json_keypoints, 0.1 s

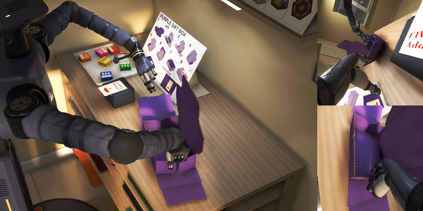R 528 -165 36, -12 -15 -98, 50 84 -19, 0, tips 14 37 105, 20 52 103, 7 45 62, -10 43 56, -22 41 50. L 534 291 93, 45 -32 -83, 12 95 -30, 93, tips 15 7 125, 24 -100 126, 6 -101 125, -10 -40 66, -21 -39 60. Base. Camera 264 -1206 1178, 16 77 -62, 98 -20 0
{"right": {"points": [541.6, -146.9, 154.1, 522.5, -173.2, 38.1, 532.5, -156.3, 34.4], "thumb": [14.3, 36.8, 105.3], "index": [20.0, 51.8, 102.8], "middle": [6.5, 44.8, 62.4], "ring": [-10.2, 43.1, 56.1], "little": [-21.6, 41.5, 49.6]}, "left": {"points": [479.9, 330.3, 192.8, 541.0, 344.6, 76.0, 527.7, 238.2, 110.2], "thumb": [15.1, 6.8, 124.6], "index": [23.7, -100.3, 125.9], "middle": [6.0, -101.2, 125.4], "ring": [-9.6, -40.3, 66.0], "little": [-21.4, -38.6, 59.6]}, "base": [0.0, 0.0, 0.000]}

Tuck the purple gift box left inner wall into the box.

{"right": {"points": [544.1, -148.1, 141.1, 521.6, -175.1, 25.9, 531.6, -158.2, 21.8], "thumb": [20.9, 59.0, 91.3], "index": [23.3, 37.8, 94.5], "middle": [6.5, 44.9, 63.3], "ring": [-10.6, 42.4, 56.0], "little": [-21.6, 41.9, 50.9]}, "left": {"points": [484.2, 311.9, 169.5, 545.0, 325.3, 52.9, 532.0, 220.9, 86.4], "thumb": [15.0, 3.8, 125.1], "index": [23.7, -98.9, 125.3], "middle": [6.0, -98.4, 125.4], "ring": [-9.7, -40.4, 66.1], "little": [-21.3, -38.6, 59.7]}}
